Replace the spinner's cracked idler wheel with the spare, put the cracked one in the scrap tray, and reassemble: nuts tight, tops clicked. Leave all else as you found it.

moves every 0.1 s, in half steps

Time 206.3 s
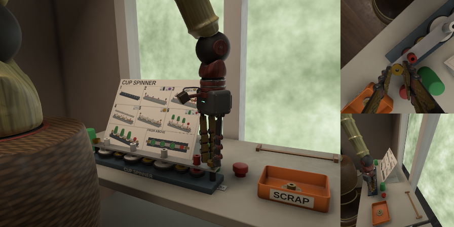C512 R526563403500600499478500597027e473406387

R496496499500620500500
R496496499500620500500
R496496499500620500500
R496496499500620500500
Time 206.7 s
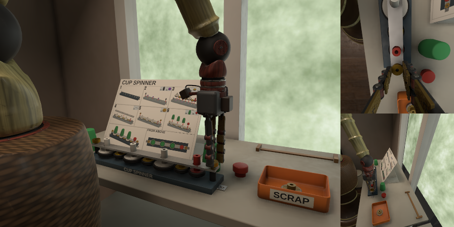C512 R526563403500600500562500578027e473406387

R498496499500618500500
R498498501500618500500
R498498501500620500500
R498498501500620500500
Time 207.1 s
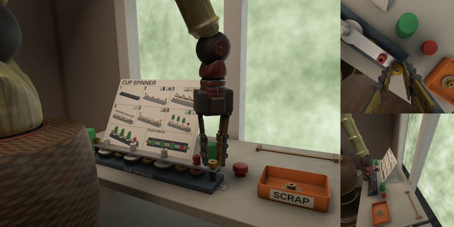C512 R526563403500600500600500501027e473406387

R498498501500620500500
R498498499500610500510
R498496499500570500509
hold
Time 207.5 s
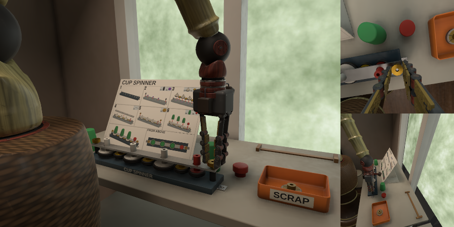C512 R526564403500600500574500433027e473406387

hold
hold
hold
R498498499500492500500
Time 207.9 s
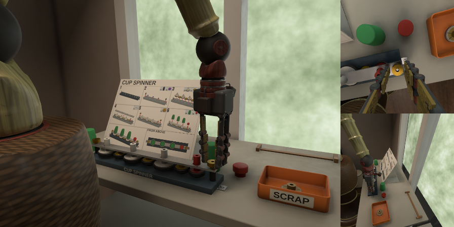C512 R526563403500600500573500432036e473406387

R499498498500450500500
R499496498501406498500
R499496498501386498500
R499496498500382500500
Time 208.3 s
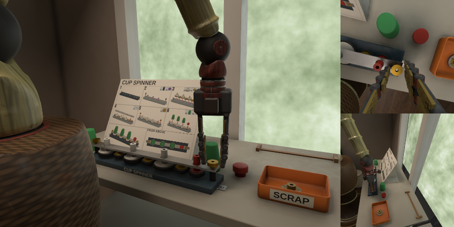C512 R526563403500600500599500483036e473406387

R498498499500380500500
R498498499500380500500
R496496499500380500500
R498496499500382500500
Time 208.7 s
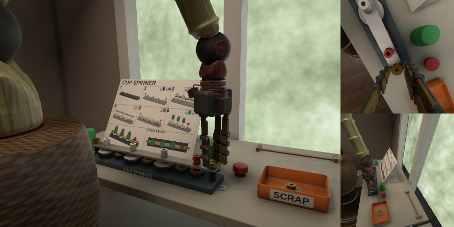C512 R526564403500600500575500566036e473406387

R499496498500382500500
R499496498500380500500
R498496499500380500500
R498498499500382500500
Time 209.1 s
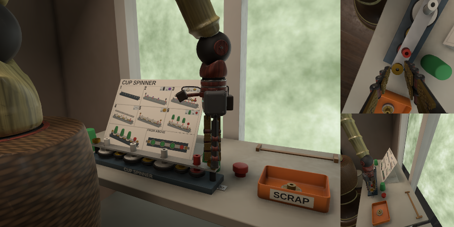C512 R526563403500600500495500600036e474406387

R496498499500382500500
R496496499500380500500
R498496499501380498500
R498496499501382498500
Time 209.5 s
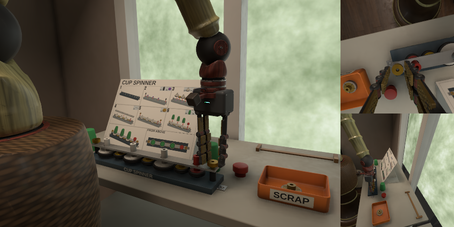C512 R526564403500600500419500559036e473406387

R499496498500382500500
R498496499500380500500
R498498499500380500500
R496498499500380500500
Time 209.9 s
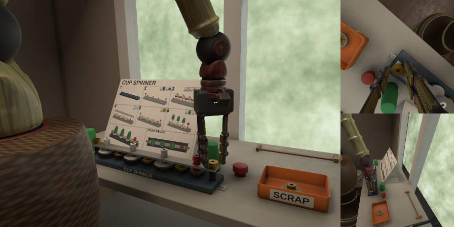C512 R526564403500600500403500474036e474406387

R498496499500382500500
R498496499501382498500
R496496499501380498500
R494496500500388500484
